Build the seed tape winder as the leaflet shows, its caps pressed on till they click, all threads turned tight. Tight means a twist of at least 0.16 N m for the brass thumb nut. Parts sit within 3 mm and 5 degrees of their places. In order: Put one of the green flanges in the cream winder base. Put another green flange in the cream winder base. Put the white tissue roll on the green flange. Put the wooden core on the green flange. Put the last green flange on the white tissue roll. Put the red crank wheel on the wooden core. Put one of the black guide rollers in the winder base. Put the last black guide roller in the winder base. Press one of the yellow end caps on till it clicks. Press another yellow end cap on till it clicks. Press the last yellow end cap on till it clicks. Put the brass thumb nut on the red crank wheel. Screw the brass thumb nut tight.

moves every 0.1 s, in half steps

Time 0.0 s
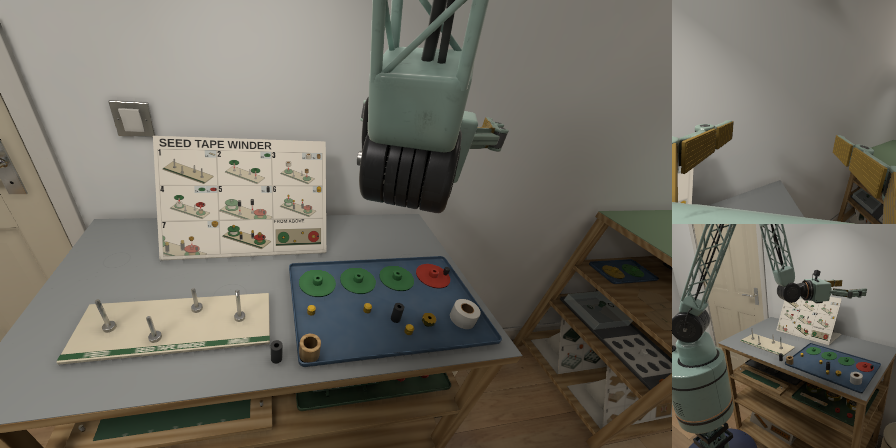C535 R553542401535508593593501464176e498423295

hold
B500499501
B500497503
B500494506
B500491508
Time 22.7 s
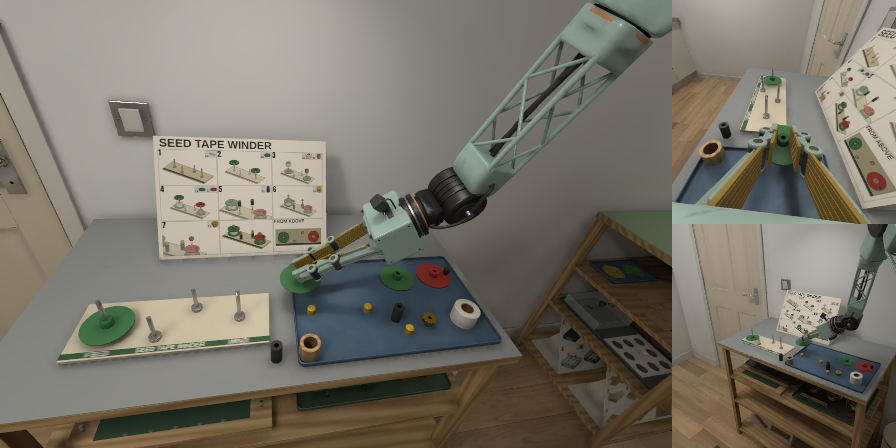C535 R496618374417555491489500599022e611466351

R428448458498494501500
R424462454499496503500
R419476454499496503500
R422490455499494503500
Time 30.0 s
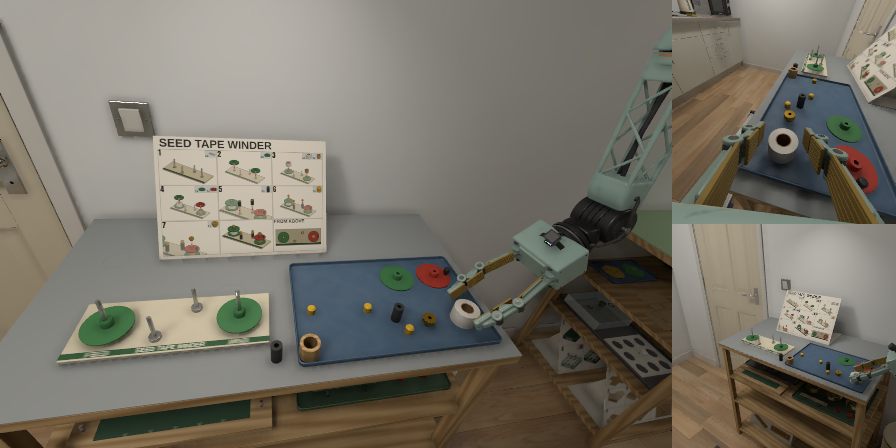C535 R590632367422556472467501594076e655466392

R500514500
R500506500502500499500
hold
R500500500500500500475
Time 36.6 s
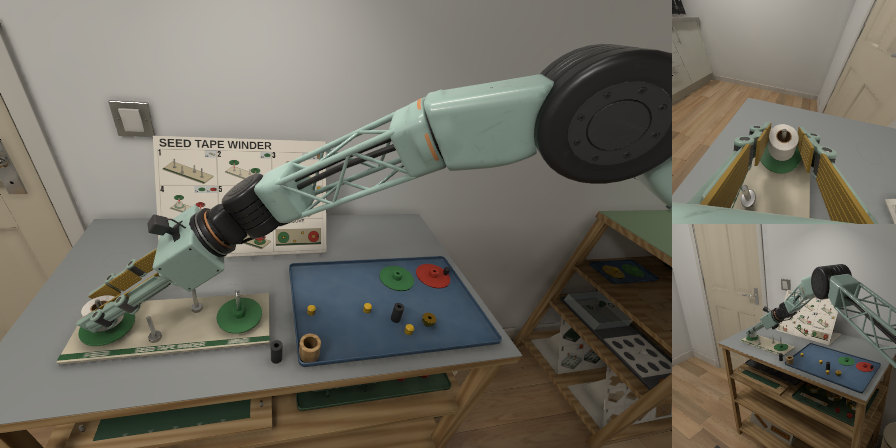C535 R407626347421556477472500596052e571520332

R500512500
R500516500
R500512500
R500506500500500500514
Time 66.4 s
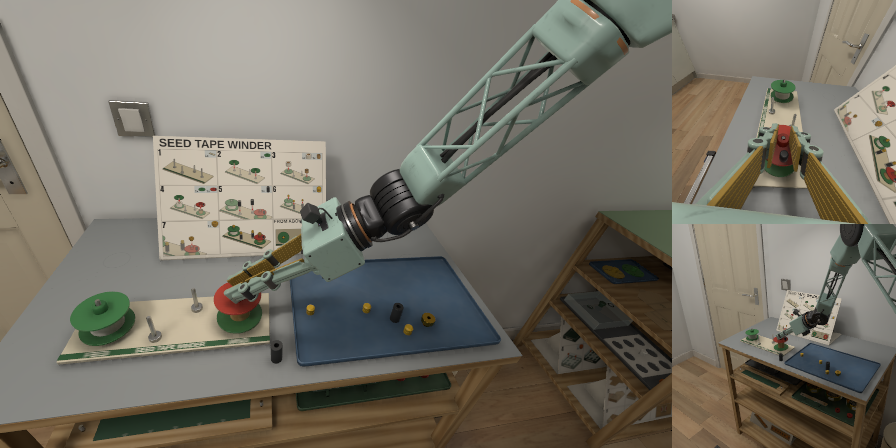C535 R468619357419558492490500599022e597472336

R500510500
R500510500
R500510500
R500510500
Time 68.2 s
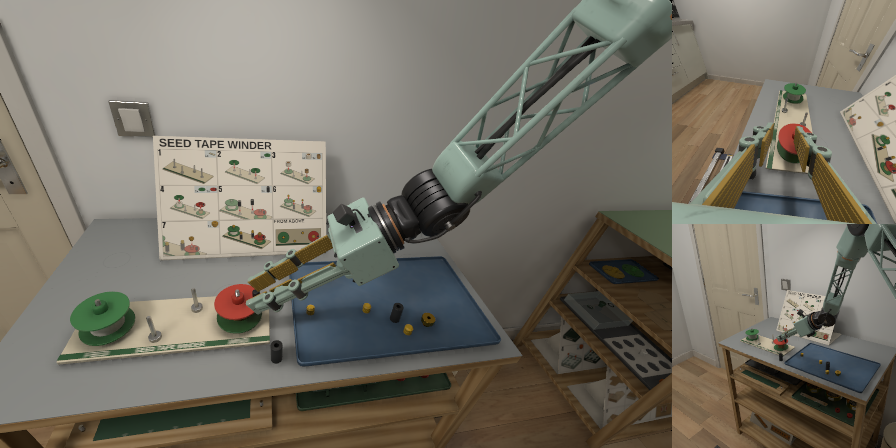C535 R481614349418555486483499599042e603465335

R563522439498482504500
R554532447498482504500
R538534462497486502500
R524526478496490500500
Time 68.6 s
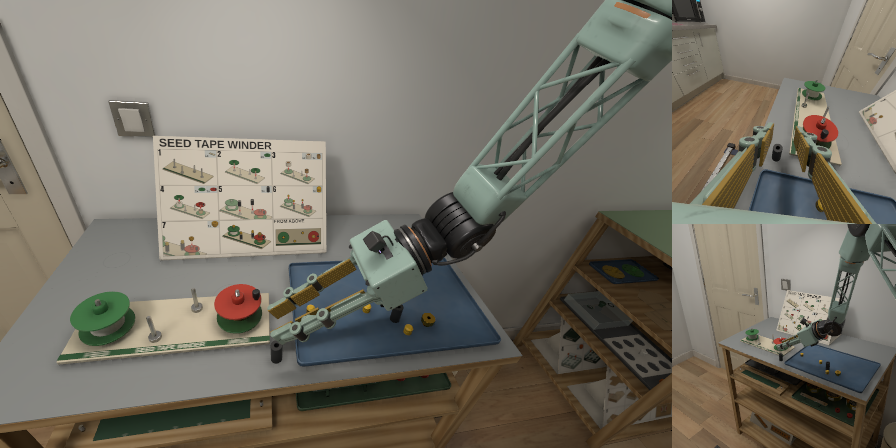C535 R492619339418553479474499597042e603465336

R511516488497494499500
hold
hold
hold
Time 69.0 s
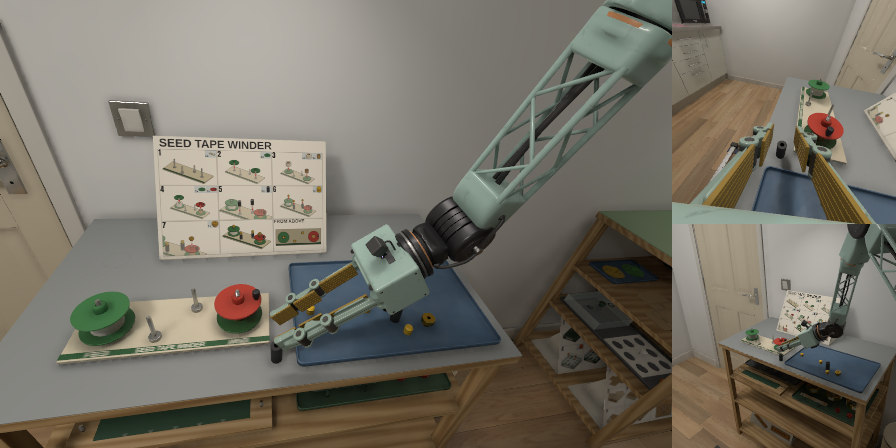C535 R493621338419553477472500596042e602467337

R490516499
R482534497
R482546497
R491544496498500501500
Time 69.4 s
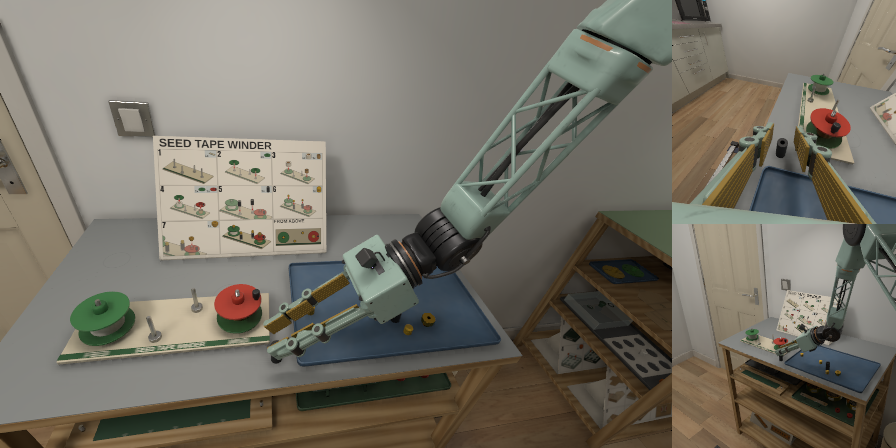C535 R490628337419553476472500596042e598472338

R497538499
R500532500
R500516500
hold
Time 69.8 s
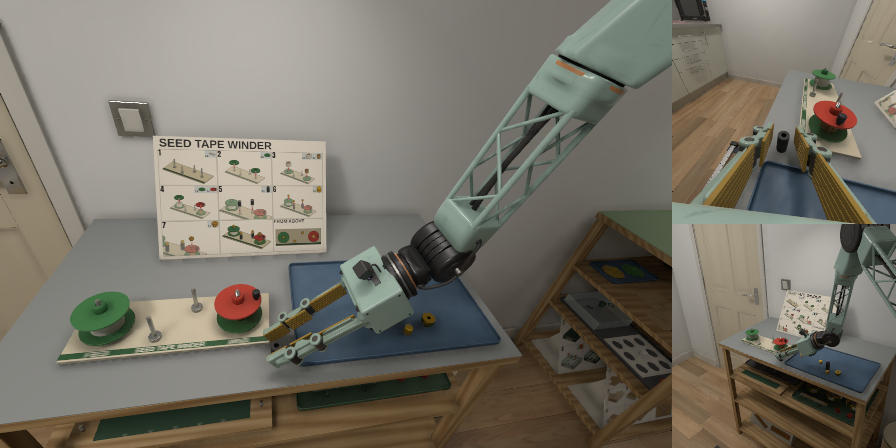C535 R489633337419553476472500596042e595478340

hold
R502500499502500499460
R500500500500500500460
R500500500500500500460
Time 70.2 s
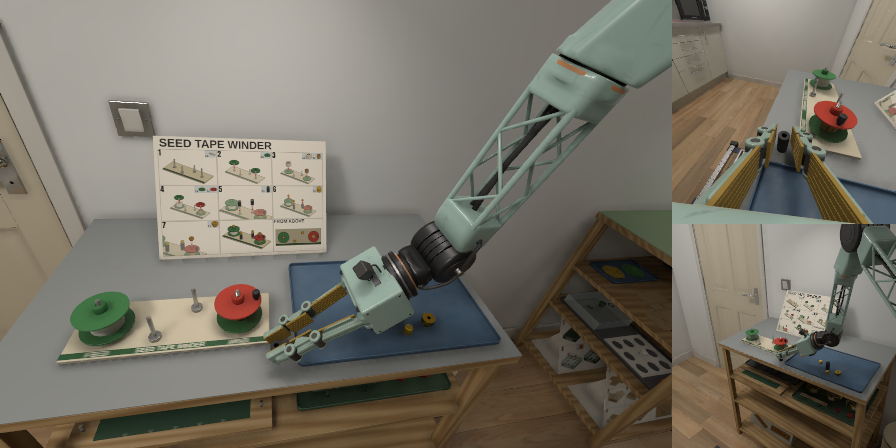C535 R489633337419553476472500596022e595478340

hold
hold
hold
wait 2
R489482502
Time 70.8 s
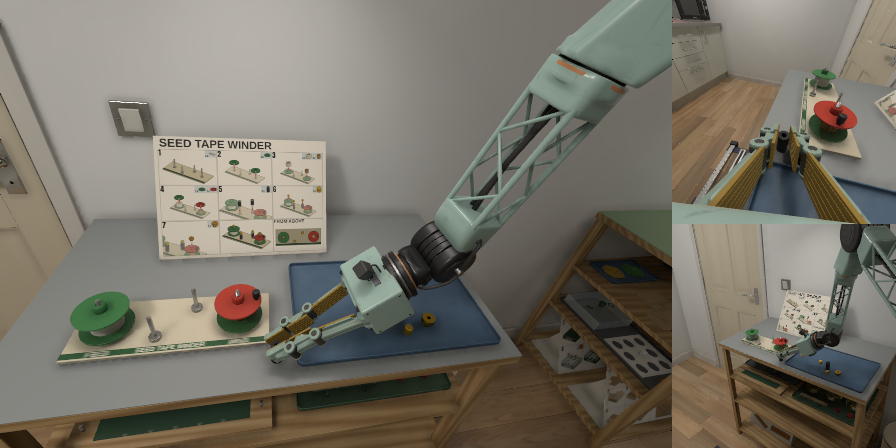C535 R489633337419553476472500596019e595478340

R476466503
R448456504
R422454507
R407454509
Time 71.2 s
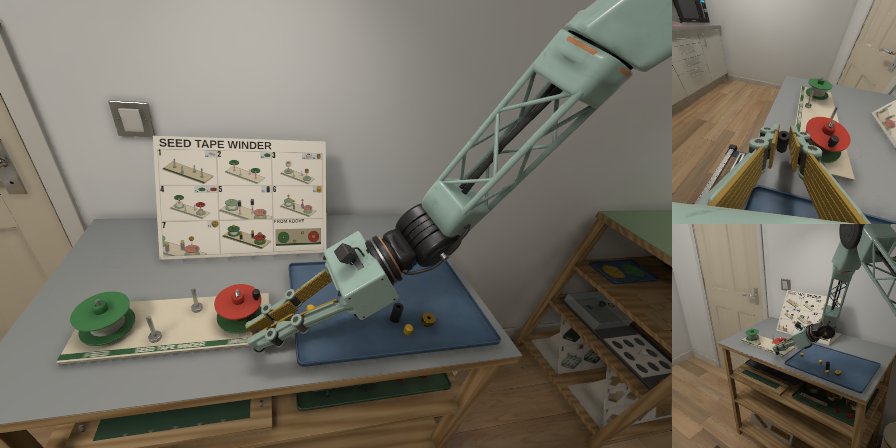C535 R479625338419554475471501596019e596475337

R405452510
R403454511
R402456510
R399458509
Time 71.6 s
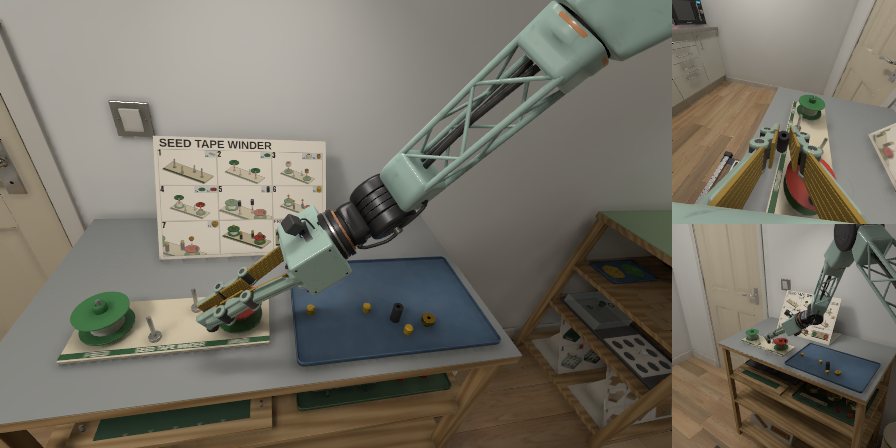C535 R457615341420554475470501596019e593477333

R399464509
R400478511
R407492509
R432508505
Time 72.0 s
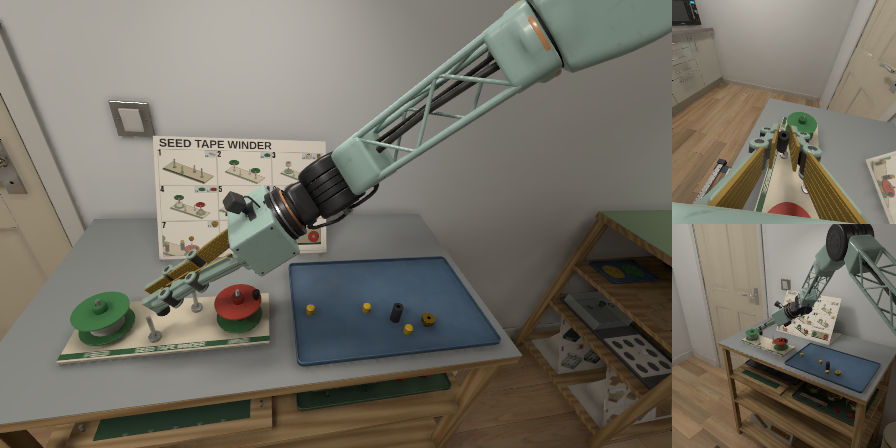C535 R436611343420555475470501596019e586486332

R461518501
R486514500
R497508499
R502502499
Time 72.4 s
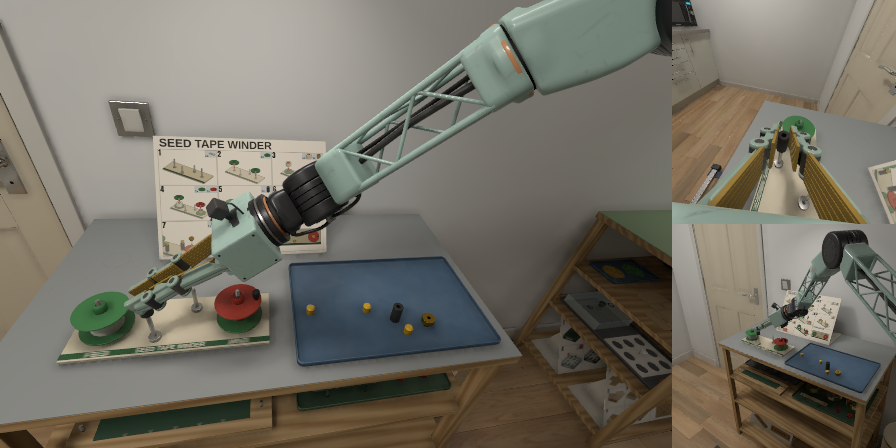C535 R431613343419553476472500596019e583491332

hold
hold
hold
R500502500
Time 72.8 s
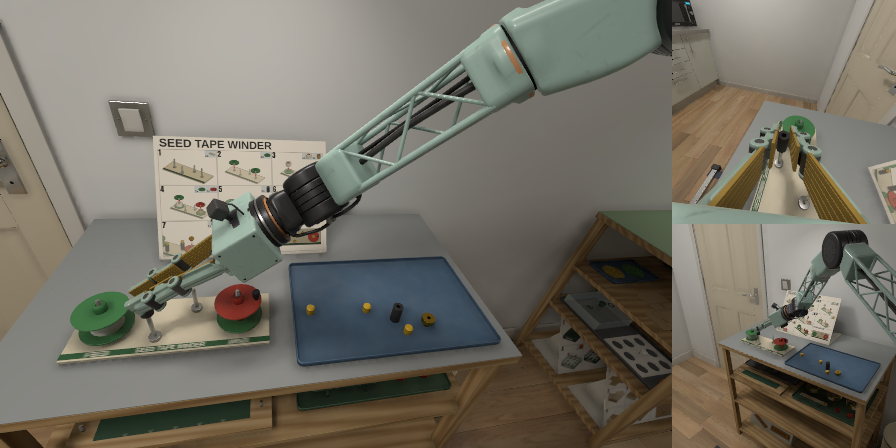C535 R431613343419553476472500596019e583491332

R500506500
R498510501
R498512501
R500512500
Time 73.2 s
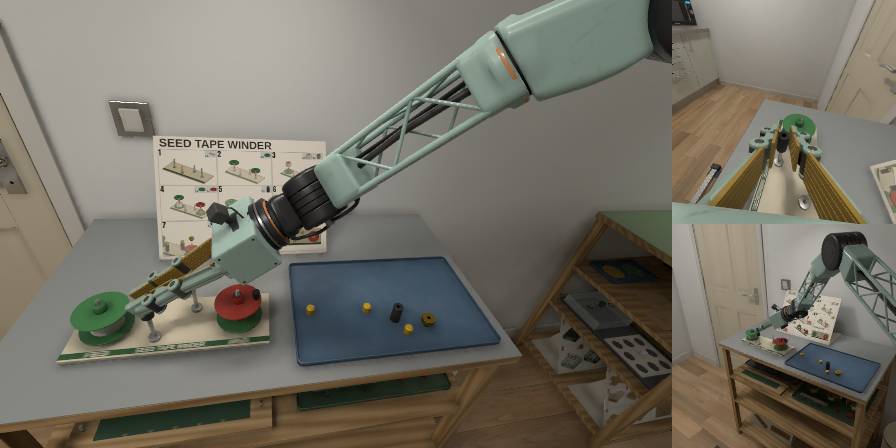C535 R431615343419553476472500596019e583492332

R502510499
R500508500
hold
R500500500
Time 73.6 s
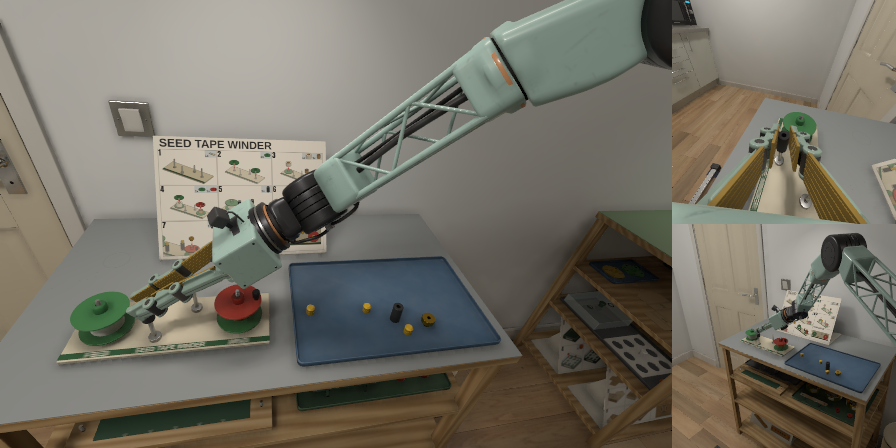C535 R431617343419553476472500596019e582493332

hold
hold
R500516500
R500532500
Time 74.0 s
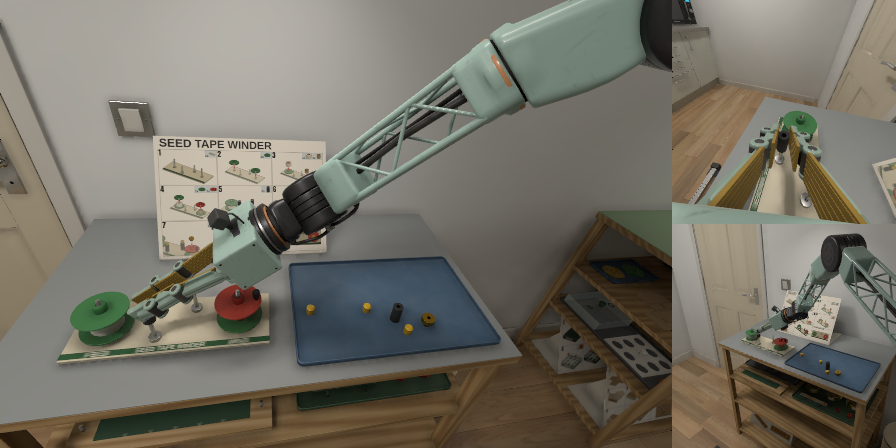C535 R431619343419553476472500596019e582494332

R500544500
R500546500
R501538502
R500526500500500500514
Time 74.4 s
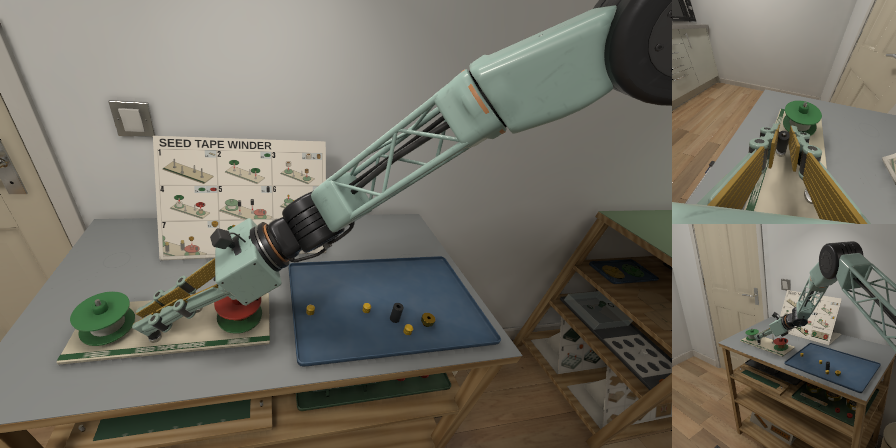C535 R431628343419553476471500596019e579500333

hold
R500504500
hold
hold
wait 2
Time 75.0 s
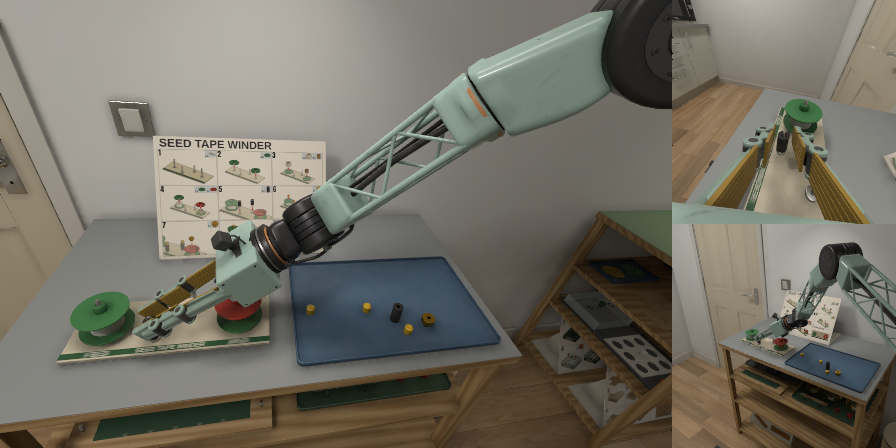C535 R431628343419553476471500596034e579501333

R517486504500502500500
R536470508500502500508
R562454513500502500500
R581452513501504497500
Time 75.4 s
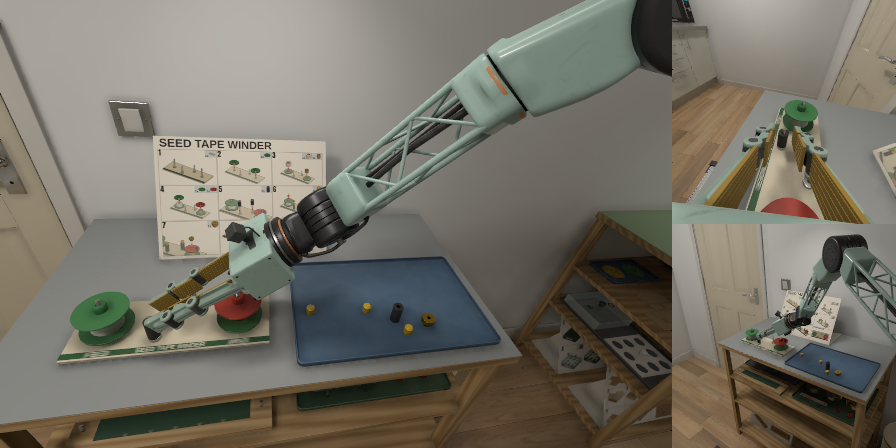C535 R439623345418553478473500596035e583492334

R595448511501504497500
R600450513501504497500
R603460518500504496500
R604468515498504497500
